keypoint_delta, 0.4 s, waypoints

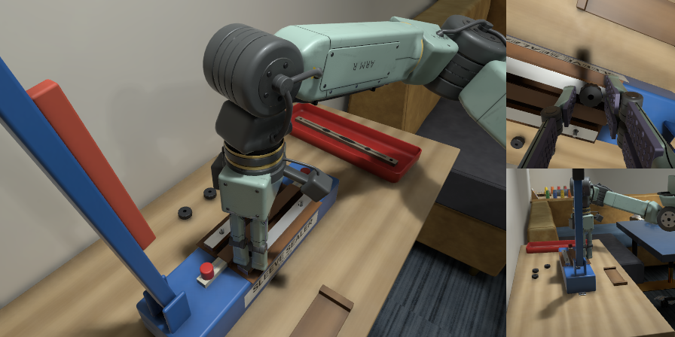R -2 367 288, 0 100 0, -32 0 -95, 33. Base. Camera 461, -1 63 77, 100 2 0

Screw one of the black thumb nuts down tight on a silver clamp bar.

R500500500470500482531500515 B500500500
